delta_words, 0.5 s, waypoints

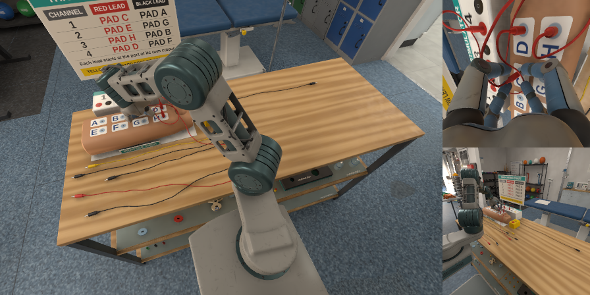R -316 579 578, -16 85 51, -49 38 -79, 32, tips 0 -25 157, 25 0 158, 0 26 157, -25 0 157. Base. Head -18 56. Camera 1526, 0 83 56, 100 0 0

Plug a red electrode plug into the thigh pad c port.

R left 2 up 1 away 2 tipaway 0t500500500i500500500m500500500r500500500 B500500500 E501500
